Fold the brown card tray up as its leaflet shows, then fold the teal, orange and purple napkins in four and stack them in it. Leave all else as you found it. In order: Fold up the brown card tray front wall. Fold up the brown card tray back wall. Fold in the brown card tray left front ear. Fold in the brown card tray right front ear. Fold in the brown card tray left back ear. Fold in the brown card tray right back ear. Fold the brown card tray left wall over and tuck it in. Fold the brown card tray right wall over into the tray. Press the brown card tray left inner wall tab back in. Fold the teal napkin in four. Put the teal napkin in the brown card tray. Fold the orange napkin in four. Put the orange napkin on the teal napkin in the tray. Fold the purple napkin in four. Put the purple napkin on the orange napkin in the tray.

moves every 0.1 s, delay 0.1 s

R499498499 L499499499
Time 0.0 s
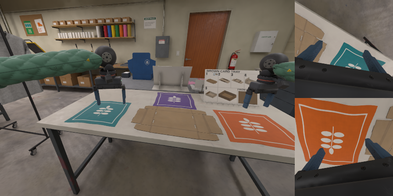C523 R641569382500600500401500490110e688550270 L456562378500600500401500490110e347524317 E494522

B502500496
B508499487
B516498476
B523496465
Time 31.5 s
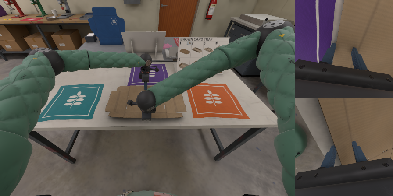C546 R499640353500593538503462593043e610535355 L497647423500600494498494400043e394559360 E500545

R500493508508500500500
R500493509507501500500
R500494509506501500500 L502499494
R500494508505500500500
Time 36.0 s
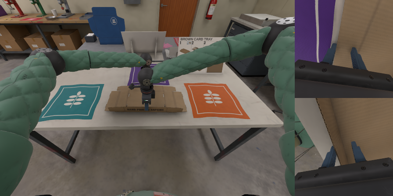C546 R499635363500600500503500600040e615533352 L498647423500600492497492400040e394559360 E500545

hold
R500497505502500500500 L500498498
R500495512504500500500 L500498497
R499495515505500500500 L500498496
R499497514505500500500
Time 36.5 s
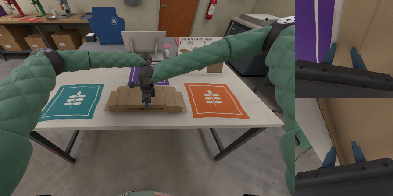C546 R499634367500600504503496600041e615532352 L498647422500600492497492400041e394559360 E500545

R500499513504500500500
R500500511503500500500
R500501509
R500502508
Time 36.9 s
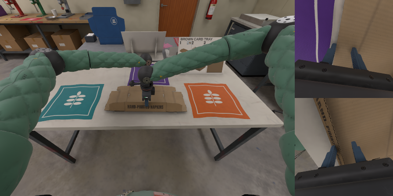C546 R499635372500600508503492600041e615532352 L498647422500600492497492400041e394559360 E500545

R500502506
R500501505
R499500503
R499500502
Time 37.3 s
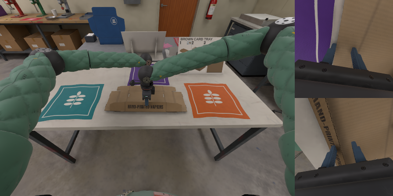C546 R499636374500600508503492600041e615533352 L498647422500600492497492400041e394559360 E500545

hold
R500499500
hold
hold
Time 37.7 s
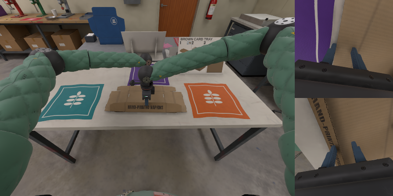C546 R499636374500600508503492600041e615533352 L498646422500600492497492400041e394559360 E500545

hold
R500497496500500500500
R500495492499500500500
R500495488498500500500 L500499499
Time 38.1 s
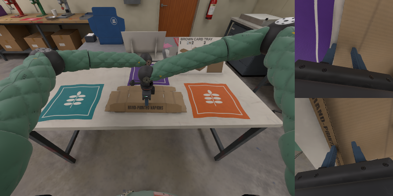C546 R499635373500600507503493600041e615533352 L498647422500600492497492400041e394559360 E500545

R500496486498500500500e498501501
R500498485497500500500 L500498500
R500500484496500500500
R500502484497500500500 L500499500
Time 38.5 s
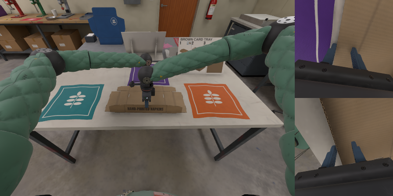C546 R499635368500600503503497600040e615532352 L498647423500600492497492400040e394560360 E500545

R500502487498500500500
R500501492
hold
R499499498
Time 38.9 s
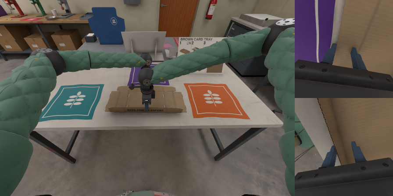C546 R499636363500600500503500600040e616534352 L498647423500600492497492400040e395560360 E500545

hold
hold
hold
R500499499500500500515
hold
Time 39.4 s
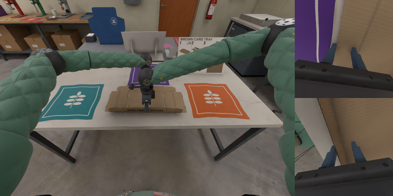C546 R499636363500600500503500600040e616534352 L498647423500600492497492400040e395560360 E500545

hold
hold
R500498499500500500515
hold
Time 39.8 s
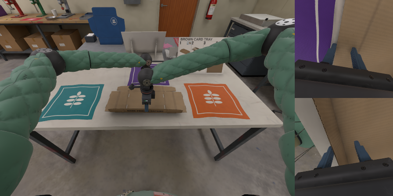C546 R499636363500600500503500600071e616534352 L498647423500600492497492400040e395560360 E500545

hold
hold
R500499499500500500515
hold
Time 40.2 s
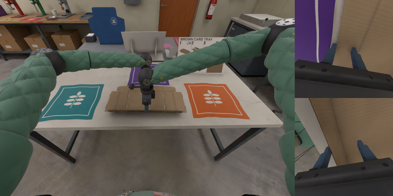C546 R499636363500600500503500600086e616534352 L498647423500600492497492400040e395560360 E500545

hold
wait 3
R500499504500500500485
R500499509500500500470
R500497509501500500500 L500498498
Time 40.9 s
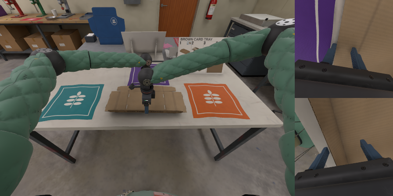C546 R499636364500600500503500600085e616534352 L498647423500600492497492400040e395560360 E500545

R499495508503500500467
R499496506503500500500
R500497506503500500500 L500498497
R500499510503500500500
